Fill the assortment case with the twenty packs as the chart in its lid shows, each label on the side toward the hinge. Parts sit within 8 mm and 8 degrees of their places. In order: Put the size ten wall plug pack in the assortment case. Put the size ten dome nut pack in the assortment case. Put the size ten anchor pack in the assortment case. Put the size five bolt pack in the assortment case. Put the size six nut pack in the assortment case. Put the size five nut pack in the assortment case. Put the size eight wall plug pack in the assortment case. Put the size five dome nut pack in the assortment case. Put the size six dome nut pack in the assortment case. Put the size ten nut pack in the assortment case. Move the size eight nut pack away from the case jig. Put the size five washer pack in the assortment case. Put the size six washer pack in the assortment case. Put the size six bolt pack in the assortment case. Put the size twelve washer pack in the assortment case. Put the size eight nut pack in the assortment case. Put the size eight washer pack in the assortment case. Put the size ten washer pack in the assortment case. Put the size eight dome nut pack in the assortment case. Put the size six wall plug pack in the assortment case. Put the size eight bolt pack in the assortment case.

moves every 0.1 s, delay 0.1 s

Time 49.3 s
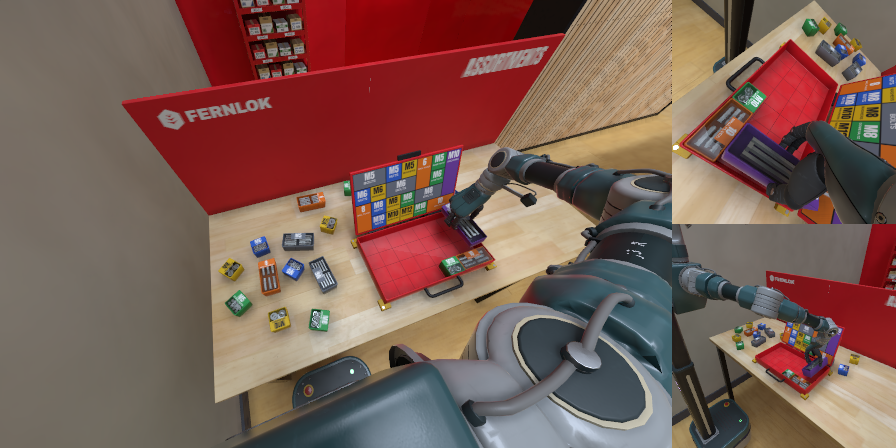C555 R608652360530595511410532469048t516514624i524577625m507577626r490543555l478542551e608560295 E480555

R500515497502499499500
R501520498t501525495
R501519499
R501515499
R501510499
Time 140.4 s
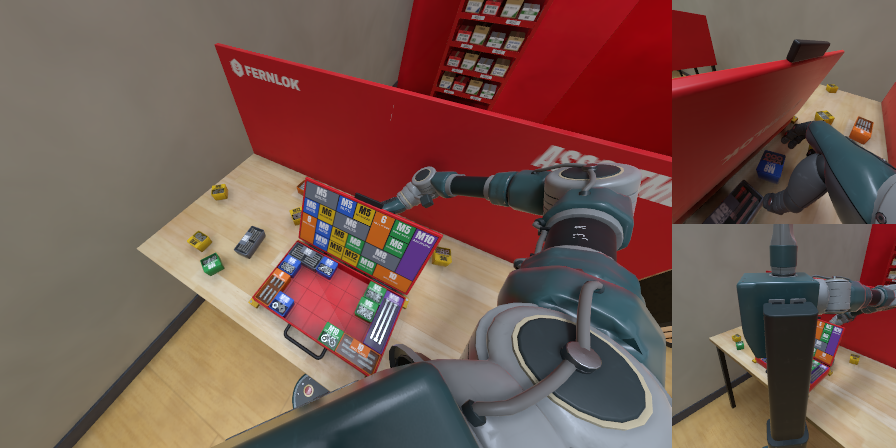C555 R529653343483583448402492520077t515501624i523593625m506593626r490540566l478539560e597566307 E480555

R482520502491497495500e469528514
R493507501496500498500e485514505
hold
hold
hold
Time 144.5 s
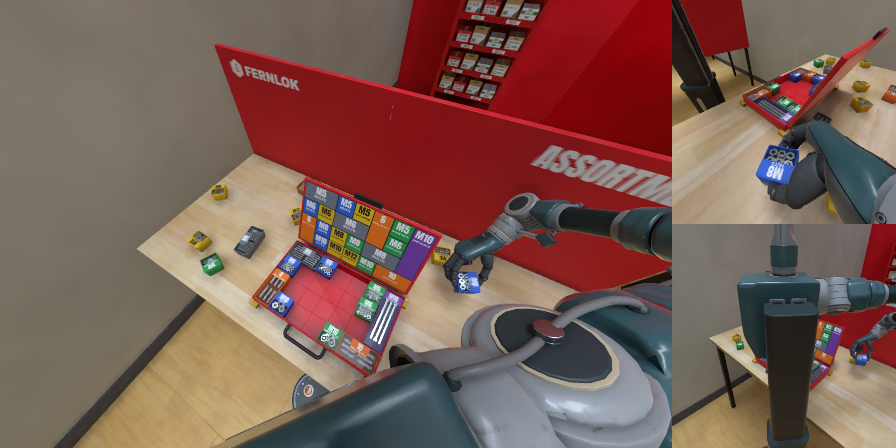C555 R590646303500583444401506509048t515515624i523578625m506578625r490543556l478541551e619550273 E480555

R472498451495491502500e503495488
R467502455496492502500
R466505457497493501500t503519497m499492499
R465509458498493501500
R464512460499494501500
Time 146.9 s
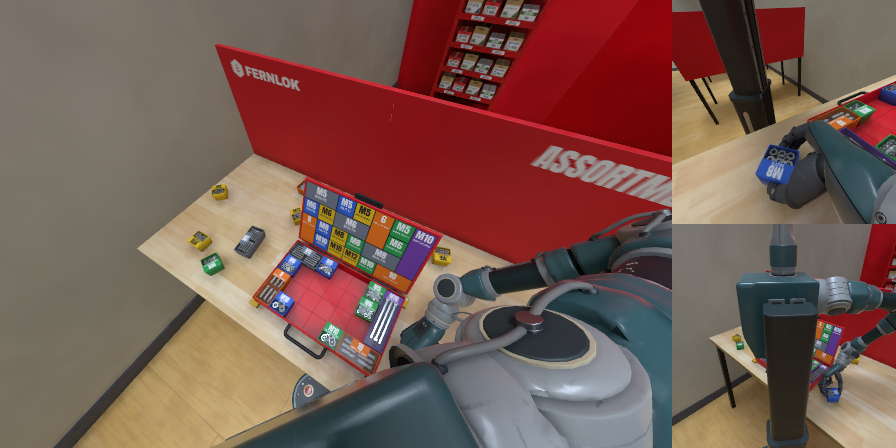C555 R555666254517577438403501475048t515515624i523578626m506578625r490543556l478541551e614564285 E480555

R499507499
R499503499
hold
hold
hold
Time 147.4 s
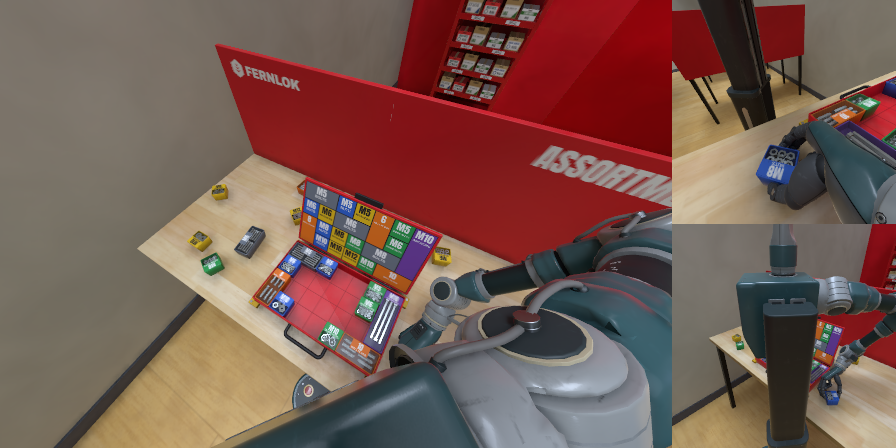C555 R555670254517576437403501475048t515515624i523578626m506578625r490543556l478541551e612567287 E480555

Rt501510499i500495499m500496499
R499499499t500500501i500499500m500499500
R499498499t500499500i500501500m500501500
Rt500499500i500502500m500502500
R499497499t500499499i500503500m500503500
R499493499t501498500i500503500m500503500
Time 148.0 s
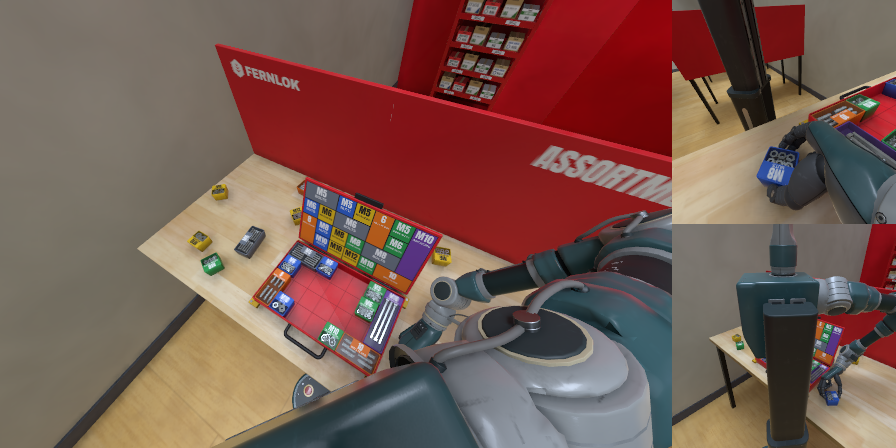C555 R555670254517576437403501475053t514513624i523580625m506580626r490543556l478541551e612567287 E480555

R497482496499500500500t501492500i500508500m500508500r500500503l500500502
R498471497t501490500i500510500m500510500r500499504l500499503
R511469515508498501500t500492500r500498507l501498506
R526474535518496502500
R532482546521495504500t500499500r500501503l500500503
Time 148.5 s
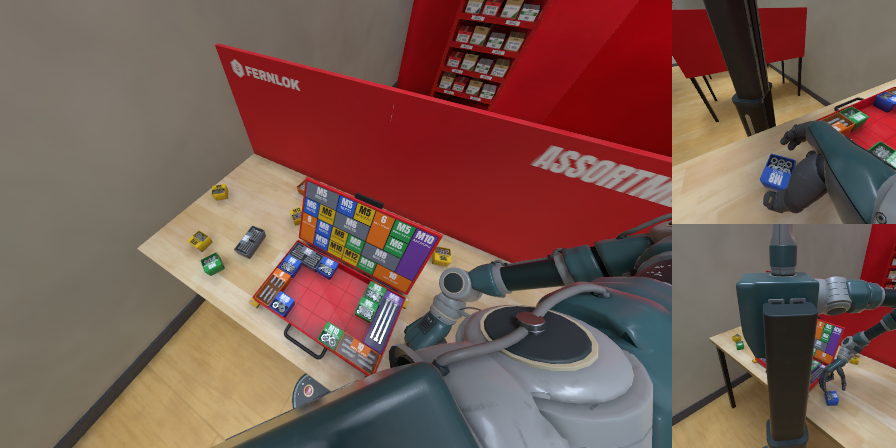C555 R558658258518581444404502473073t515503624i523591626m506591626r490541562l478540556e616558280 E480555

R531490547518496505500r500500502l500500502e509478472
R531493546516496505500r500500502
R533494544514496505500
R537495540513496505500r500499501l501500501
R540497539512497504500
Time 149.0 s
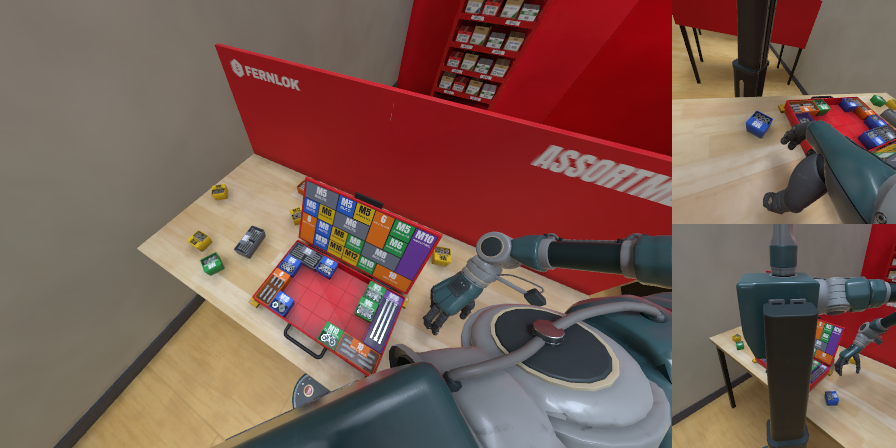C555 R575653284512595473406503467074t515502624i523591626m506591625r490541565l478539559e621546266 E480555

R539497542513496504500m501500500
R533498546513496504500
R519498551512497504500
R502497555511498504500
R483497554509499504500
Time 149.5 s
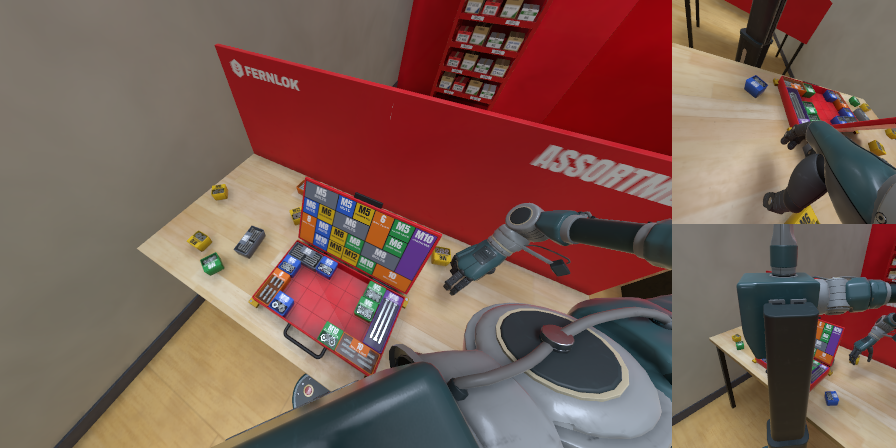C555 R591651310505600496408503462074t515502624i523591626m507591625r490540566l479539559e620546266 E480555

R468497548507500503500
R459497542505501501500
R456498537504501501500
R454499533
R454500531502501501500
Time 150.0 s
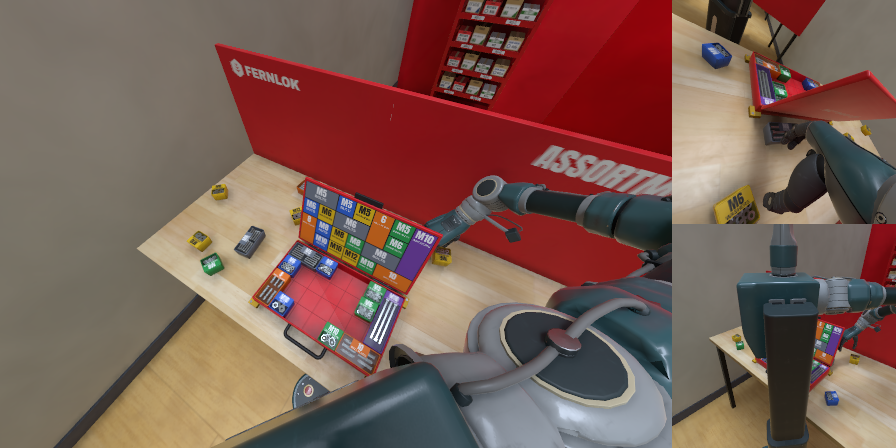C555 R573650334501600505407503462074t515502624i523591626m507591625r490540566l479539559e616554280 E480555

R452501530
R451503528501501500500e478512536
R450504527500501500500e474512537
R450504527
R450507524
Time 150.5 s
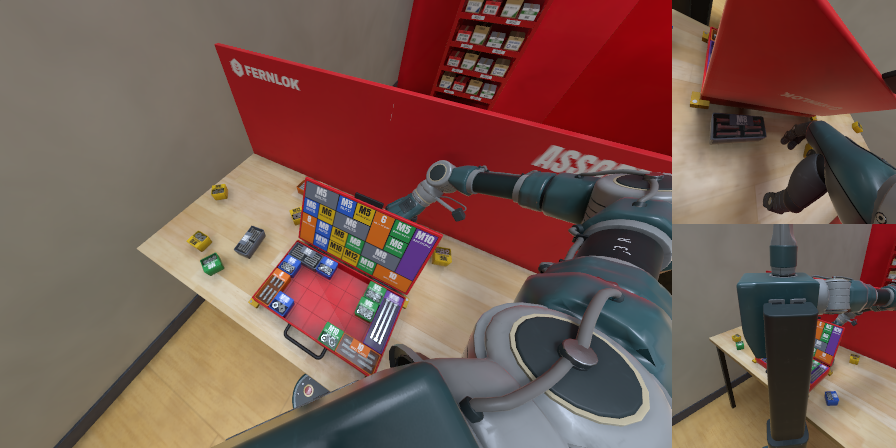C555 R547652351500600506407502464074t515502624i523591626m507591625r490540566l479539559e606562298 E480555

R450507524500501500500
R450508523499501500500
R449510522498500500500e458514530
R445512523498500500500e450515531
R444513523498500499500e445517528
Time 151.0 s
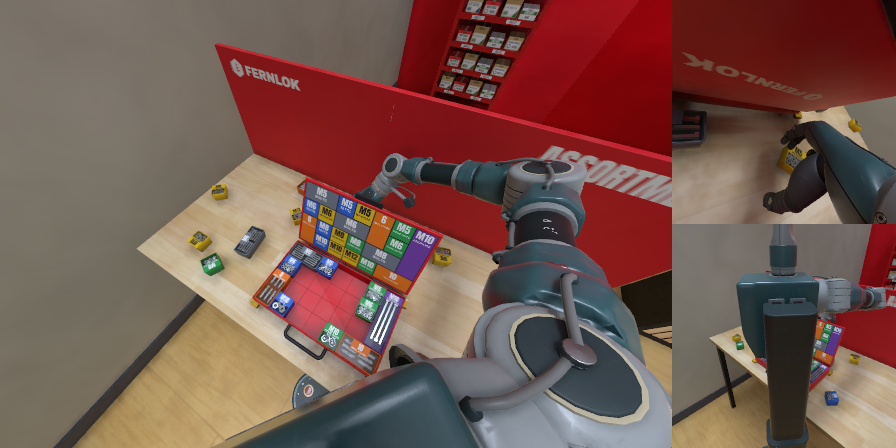C555 R520657364500600503407501464074t515502624i523591626m507591625r490540566l479539559e587570315 E480555

R457510516e456514519
R475505508499500500500
R491502502
hold
hold
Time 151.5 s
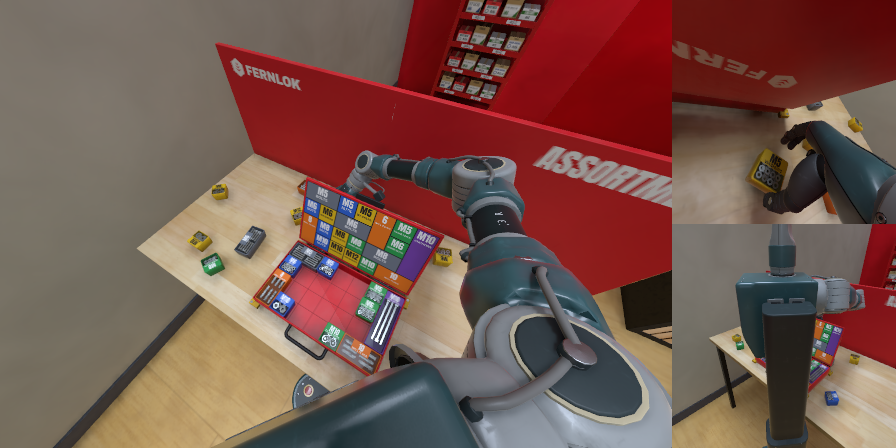C555 R505661370501600500407501464074t515502624i523591626m507591625r490540566l479539559e569576323 E480555

hold
R500509499t500504500i500498500m500497500
R501519499t500510500i500492500m500492500
R501518498t500513500i500489500m500488500
R500510499t500512500i500489500m500488500
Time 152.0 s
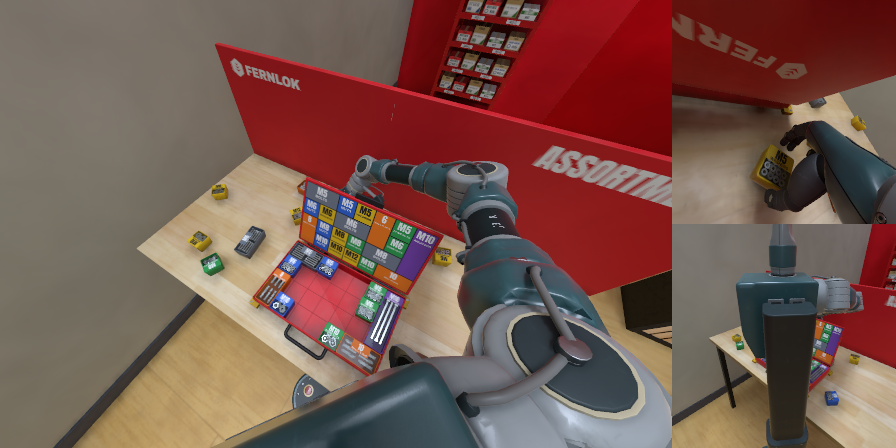C555 R506667370501600500407501464062t515509624i523586626m507586626r490540566l479539559e567579323 E480555

Rt500511500i500489500m500488500
Rt500498500i500492500m500499500
R500500499t500505500i500499500m499497499
Rt501515498i499497499m499495498r500500497l500500497
Rt501521497i499495499m499493498
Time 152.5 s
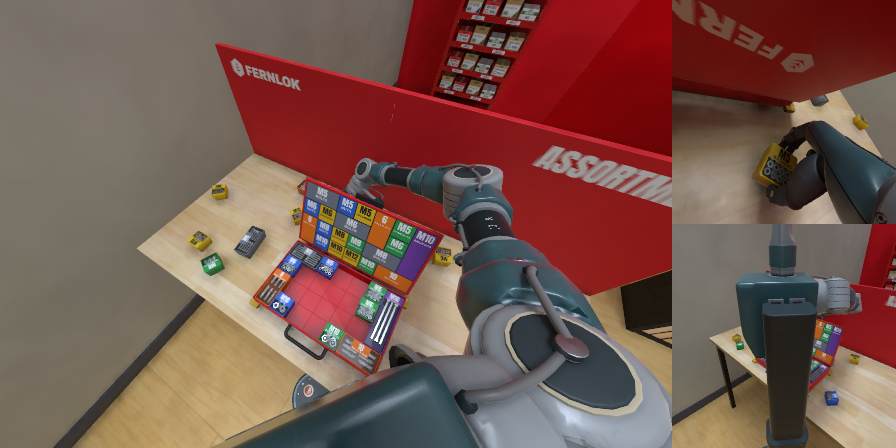C555 R506668371501600500407501464050t515513625i524578626m506578626r490540566l479539559e566580323 E480555

R499500498i499493499m500492498r500500497
Rt501520497i500490499m500489498r500500497l501501498
R499498498l501501498
R499489498500499499500r500500497l501501498
R500476498r500501497l500500498
